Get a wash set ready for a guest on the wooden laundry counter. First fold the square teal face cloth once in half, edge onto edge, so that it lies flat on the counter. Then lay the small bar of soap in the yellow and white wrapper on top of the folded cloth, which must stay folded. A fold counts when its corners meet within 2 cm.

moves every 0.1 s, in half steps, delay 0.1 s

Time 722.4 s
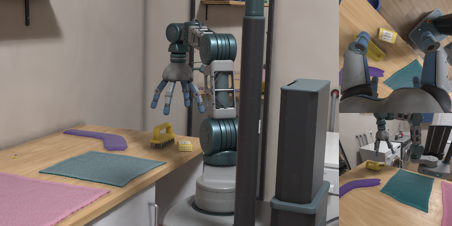C511 R510588745500600500460500409160t500407658i593500658m500593658r407500658e539532681

hold
Ri503500499r497500499
Ri511500495r489500495
Ri518500490r482500490
Ri523500486r477500486
Ri515500490r485500490
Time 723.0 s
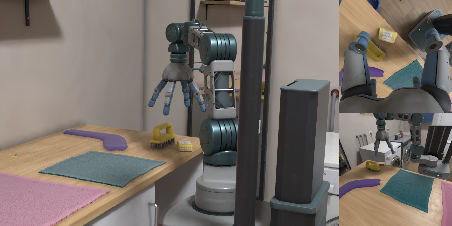C511 R510588745500600500460500409160t500407658i605500652m500593658r395500652e539532681

Ri513500490r487500490
Ri509500492r491500492
hold
Rt500501500m500499500
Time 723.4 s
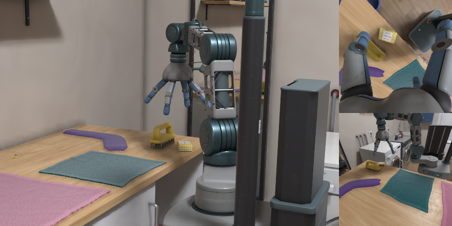C511 R510588745500600500460500409160t500407658i622500640m500593658r378500640e539532681

R492502498500516500500t500512500m500488500e501500503
R478504496500542500500e507504508
R463506493500558500500t500511499m500489499e511506514
R453508491500560500500t500510499m500490499e507510517
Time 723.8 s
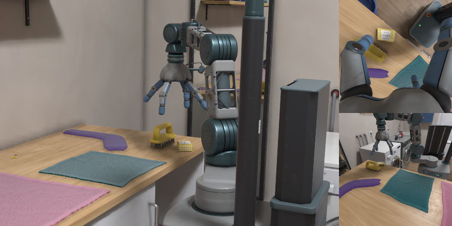C511 R507589744500600500442500419146t500418658i624500638m500583658r376500638e540533681

R443512490500560500500t500511500m500489500e497512516
R437514488500562500500t500513500m500488500e484512515
R434514486500562500500t500513500m500488500e469506505
R433514488502560501500t500512500m500488500e453498495
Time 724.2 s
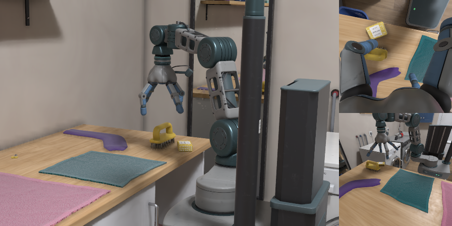C511 R495591742500600500412500453120t500432657i624500638m500570658r376500638e539535685

R433514488502560501500t500512500m500488500e451500496
R434510486500560500500t500512500m500488500e457510511
R437512488500562500500t500512500m500488500e460516514
R434514489500562500500t500512500m500488500e454520513
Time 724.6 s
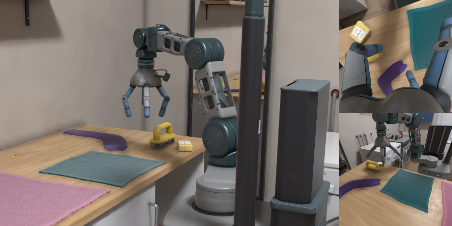C511 R481594739500600500400500497091t500447657i624500638m500557658r376500638e530536686

R433514488500560500500t500512500m500488500
R434516489502560501500t500512500m500488500
R436518489502560501500t500510500m500488500
R437520488500560500500t500505500m500489500
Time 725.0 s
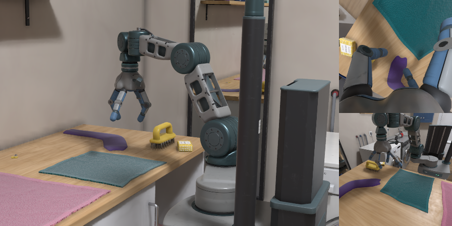C511 R467597736500600500410500543062t500462657i624500638m500543658r376500638e519540688

R439522489500560500500t500503500m500494500
R438524490500560500500m500498500
R439528489500560500500t500507498i499500501m500492497r501500501
R441530489502562501500t500501499i500500501m500497499r500500501
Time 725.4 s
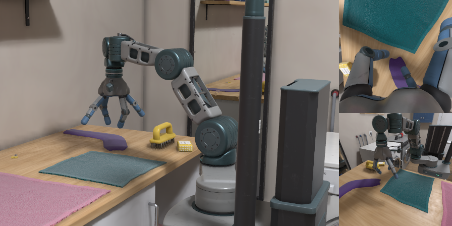C511 R453602734500600499438501578050t500466657i624500638m500535658r376500638e506545689

R441530489502560501500t500499500m500499500
R441532489500560500500t500497501
R444532491500560500500
R451526492502562501500
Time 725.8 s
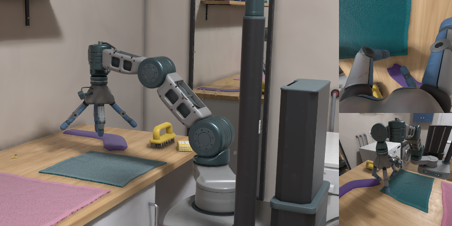C511 R441609731500600499479501598047t500466657i624500638m500533657r376500638e493552689

R463520493502562501500
R471516495500560500500
R481510498500544500500
hold
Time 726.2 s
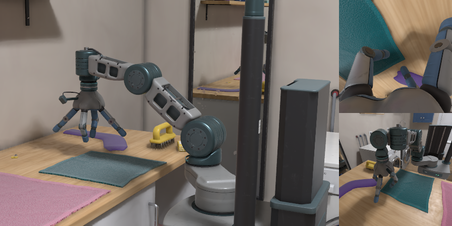C511 R433613730500600500524500597048t500466657i624500638m500533657r376500638e482557689

hold
R500500500500500500500
hold
R500504500
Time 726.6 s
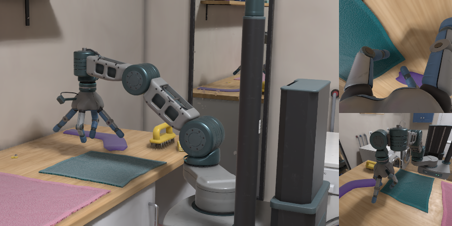C511 R432613730500600500529500596048t500466657i624500638m500533657r376500638e481557689

R504518502500498500500
R504534502500496500500
R502544501
R503544499500498500500
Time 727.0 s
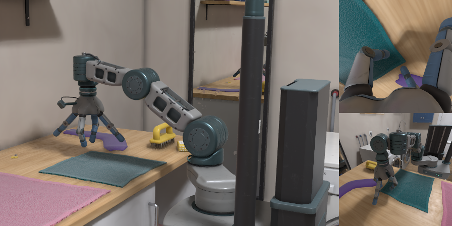C511 R433618730500600500527500596048t500466657i624500638m500533657r376500638e481561690

R503538499
R502528501
R500514500
hold
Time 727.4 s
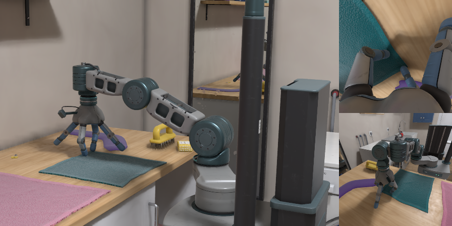C511 R433626730500600500527500596048t500466657i624500638m500533657r376500638e481569691

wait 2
R500504500
R500506500
R499506502
Rt500500501m500501501
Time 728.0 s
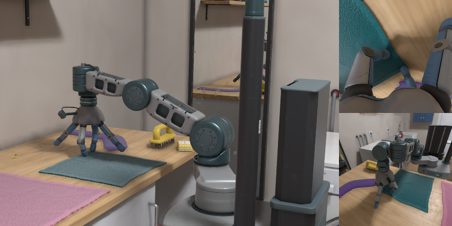C511 R433626730500600500527500596048t500467657i624500638m500533657r376500638e481570691

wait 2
Rt500506500m500496501
Rm500495500
Rt500506500m500495500
Rt500506500m500494500
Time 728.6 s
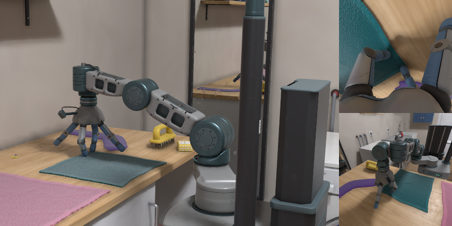C511 R433626730500600500527500596042t500470658i624500638m500531658r376500638e481570691

Rt500506500m500495500
R500506500t500506500m500495500
Rt500506500m500495500
Rt500506499m500495500
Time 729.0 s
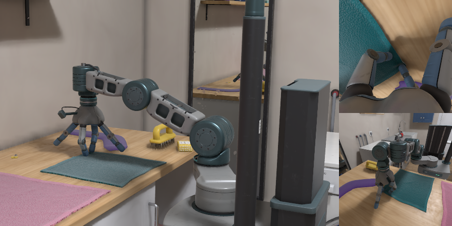C511 R433626730500600500527500596031t500476658i624500638m500526658r376500638e481570691

Rt500506499m500495500
Rt500506500m500495500
Rt500505500m500495500
Rt500505500m500495500
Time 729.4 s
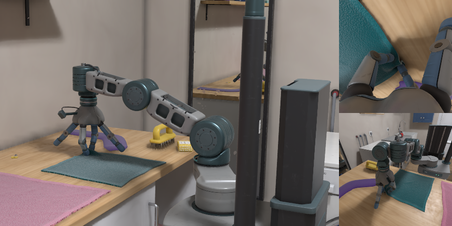C511 R433626730500600500527500596019t500482658i624500638m500520657r376500638e481570691

Rt500506500m500495500
Rm500495500
Rt500506500
Rm500495500
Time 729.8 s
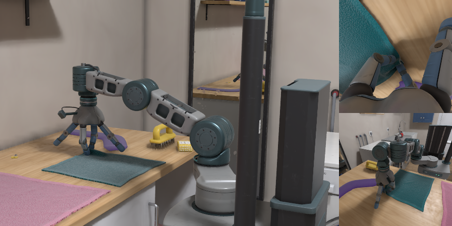C511 R433626730500600500527500596007t500488658i624500638m500515657r376500638e481570691

Rt500501499m500495500
Rt500503499m500498499
Rt500507497m500493496
Rt500511495i496500504m500489494r504500504
Ri493500506m500488494r507500506
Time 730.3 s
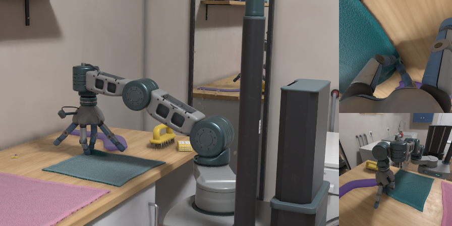C511 R433626730500600500527500596004t500491658i624500639m500513658r376500639e481570691

Ri493500506r507500506
Ri493500506r507500506
Ri493500505r507500505
Ri493500505r507500505
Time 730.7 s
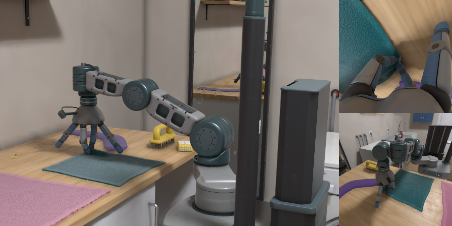C511 R433626730500600500527500596003t500491658i616500645m500513658r384500645e481570691

Ri494500504r506500504
Ri493500505r507500505
Ri493500504r507500504
Ri495500503r505500503
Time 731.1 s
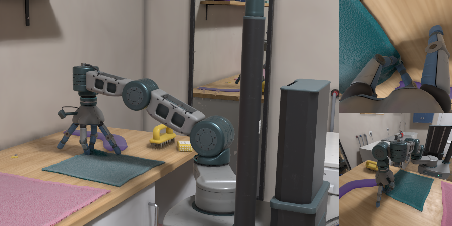C511 R433626730500600500527500596003t500491658i608500651m500513658r392500651e481570691

Ri499500500r501500500
Ri498500501r502500501
Ri497500501r503500501
Ri496500502r504500502e517506501
Ri496500502r504500502e526504501
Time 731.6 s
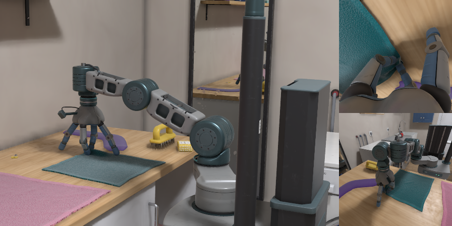C511 R433626730500600500527500596003t500491658i603500653m500513658r397500653e481570691

Ri496500502r504500502e528506502
Re531508504
Ri497500501r503500501e527504504
Re524508505
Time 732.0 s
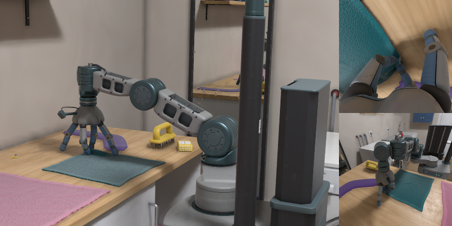C511 R433626730500600500527500596003t500491658i599500655m500513658r401500655e486569691

Re528506507
hold
Re520508509
hold
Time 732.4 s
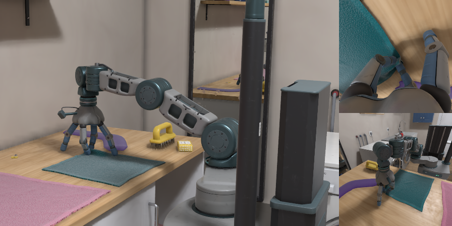C511 R433626730500600500527500596003t500492658i597500656m500513658r403500656e491569692

Re521510512
hold
Re515504514
Re510492511
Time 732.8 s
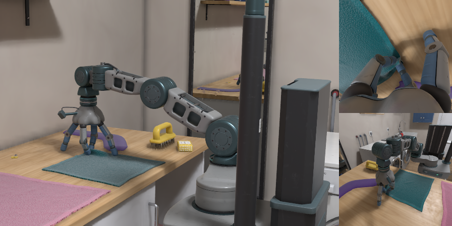C511 R433626730500600500527500596003t500492658i597500656m500513658r403500656e495568694

R499506502e512464508
Re509440509
Re502448501
Re498454495
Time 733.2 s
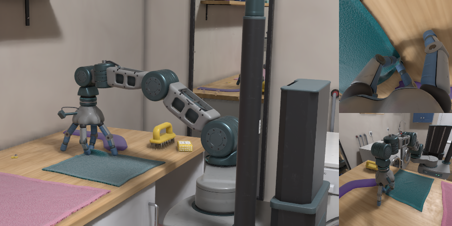C511 R433626730500600500527500596003t500492658i597500656m500513658r403500656e496563695

Re493456492
R500502500500494500500e492458489
R501490498500480500500e496470489
R504476497500468500500
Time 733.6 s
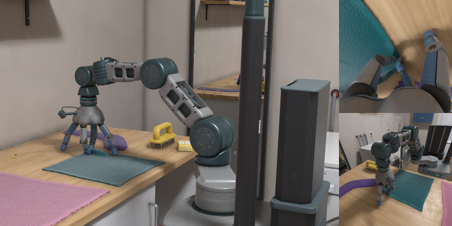C511 R433626730500600500523500597003t500491658i597500656m500513658r403500656e495553693

R509466495500464500500
R512464493500462500500
R516466490500462500500
R519470487500462500500
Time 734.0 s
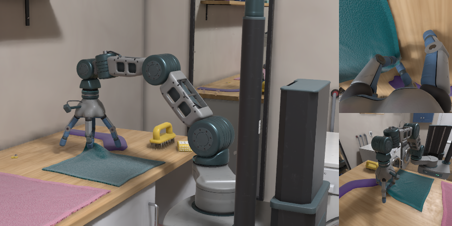C511 R435619729500600500496500600003t500492658i597500656m500513658r403500656e496550692

R524470487500464500500
R527472484500464500500
R531474482501464498500
R534476481499462497500
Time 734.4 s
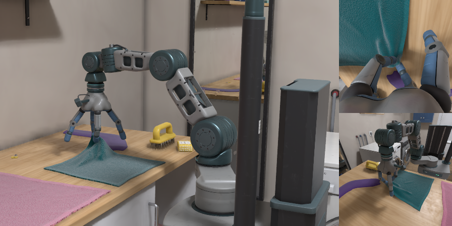C511 R441613726499600500469500595003t500492658i597500656m500513658r403500656e502546689

R535478479498462499500
R537480478500464500500
R540482477500464500500
R541484475498462499500
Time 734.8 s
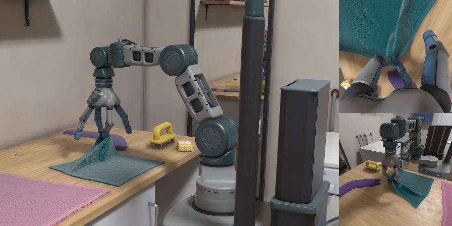C511 R448608721500600501444499583003t500492658i597500656m500513658r403500656e510541685

R543488474498462499500
R545492475500464500500
R546494473500464500500
R545498475499464497500
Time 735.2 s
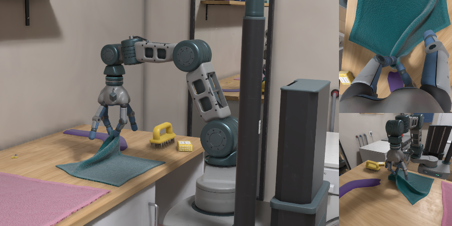C511 R458606716499600500423499564003t500492658i597500656m500513658r403500656e520537681

R543500474499462497500
R543502474498462499500
R543504474500464500500
R541508475500464500500
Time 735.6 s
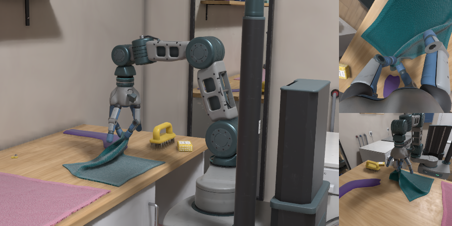C511 R468606710500600500408500540003t500492658i597500656m500513658r403500656e530534677

R541512475498462499500
R539514479498462499500
R536516480500464500500
R532518480500464500500
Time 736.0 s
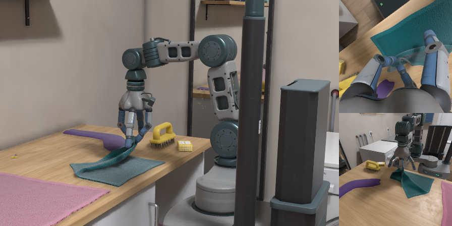C511 R476609705500600500401500513003t500492658i597500656m500513658r403500656e539533673

R531520482498464499500
R527522484500462500500
R524524487501462498500
R519524487501464498500
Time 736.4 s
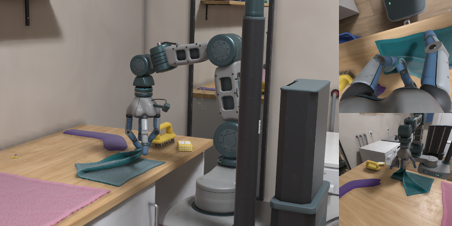C511 R483613702500600500401500485003t500492658i597500656m500513658r403500656e545532670

R516526490500464500500
R512528493500462500500
R509528495498462499500
R504526497498468499500
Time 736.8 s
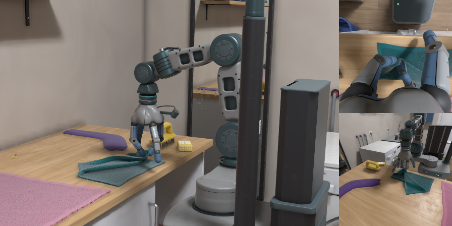C511 R486619700500600500409500458003t500492658i597500656m500513658r403500656e547532669

R503514499500482500500
hold
hold
hold
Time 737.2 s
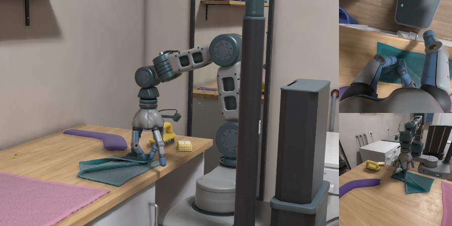C511 R486622700500600500415500448003t500492658i597500656m500513658r403500656e547532669

R500502500i501500500r499500500
R498506499t500500498i509500495m500495496r491500495
Rt500490500i515500492m500505499r485500492
R502502501t500485500i523500485m500511500r477500485
R514500509t500485500i517500488m500512501r483500488
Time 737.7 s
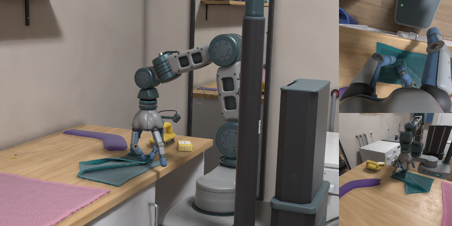C511 R486622699500600500415500448009t500486657i607500651m500514656r393500651e546532669

R527500517t500491500i513500490m500512501r487500490
R534500521t500497500i507500494m500509501r493500494
R535500519
R533500518
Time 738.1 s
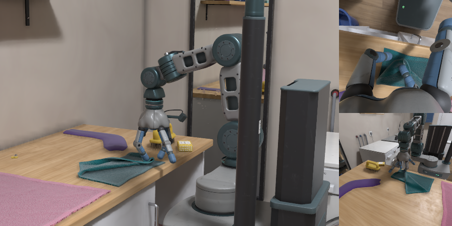C511 R492622703500600500415500448034t500475657i623500639m500528658r377500639e549532669

R533498520
R534498521m500497499
R533496520t500495500m500501499
R523480513
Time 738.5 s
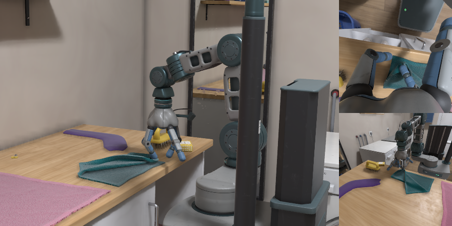C511 R499622707500600500415500448034t500475657i624500638m500528658r376500638e553531668

R508460506m500502500
R493444501500504500500
R478440496500508500500
R450458489500518500500
